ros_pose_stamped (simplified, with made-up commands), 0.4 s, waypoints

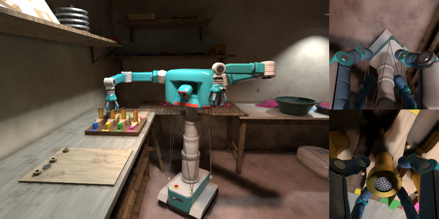R 523 -411 140, 0 1 -100, -18 98 1, 56, tips 0 -35 123, 35 0 123, 0 35 123, -35 0 123. L 342 332 239, -1 0 -100, 100 -4 -1, 45, tips 0 29 124, 30 0 123, 0 -29 123, -30 0 123. Base. Camera 1441 699 499, -80 -55 -25, -56 83 -1
right_pose: {position: {x: 0.5231, y: -0.4113, z: 0.1396}, orientation: {x: -0.090, y: 0.996, z: 0.004, w: 0.002}}
right_gripper: {position: 0.0563}
right_thumb: {thumb_x: 0.0000, thumb_y: -0.0350, thumb_z: 0.1230}
right_index: {index_x: 0.0350, index_y: 0.0000, index_z: 0.1230}
right_middle: {middle_x: 0.0000, middle_y: 0.0348, middle_z: 0.1228}
right_ring: {ring_x: -0.0350, ring_y: 0.0000, ring_z: 0.1229}
left_pose: {position: {x: 0.3422, y: 0.3319, z: 0.2388}, orientation: {x: -0.720, y: -0.694, z: 0.005, w: 0.004}}
left_gripper: {position: 0.0451}
left_thumb: {thumb_x: 0.0000, thumb_y: 0.0294, thumb_z: 0.1235}
left_index: {index_x: 0.0301, index_y: 0.0000, index_z: 0.1233}
left_middle: {middle_x: 0.0000, middle_y: -0.0291, middle_z: 0.1228}
left_ring: {ring_x: -0.0300, ring_y: 0.0000, ring_z: 0.1231}
base: {forward: 0.0000, left: 0.0000, turn_left: 0.000}

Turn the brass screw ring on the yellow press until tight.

right_pose: {position: {x: 0.5226, y: -0.4111, z: 0.1414}, orientation: {x: -0.372, y: 0.928, z: 0.001, w: 0.003}}
right_gripper: {position: 0.0562}
right_thumb: {thumb_x: 0.0000, thumb_y: -0.0355, thumb_z: 0.1229}
right_index: {index_x: 0.0344, index_y: 0.0000, index_z: 0.1231}
right_middle: {middle_x: 0.0000, middle_y: 0.0344, middle_z: 0.1229}
right_ring: {ring_x: -0.0346, ring_y: 0.0000, ring_z: 0.1232}
left_pose: {position: {x: 0.3422, y: 0.3317, z: 0.2388}, orientation: {x: -0.720, y: -0.694, z: 0.005, w: 0.004}}
left_gripper: {position: 0.0450}
left_index: {index_x: 0.0302, index_y: 0.0000, index_z: 0.1233}
left_middle: {middle_x: 0.0000, middle_y: -0.0286, middle_z: 0.1227}
left_ring: {ring_x: -0.0301, ring_y: 0.0000, ring_z: 0.1231}
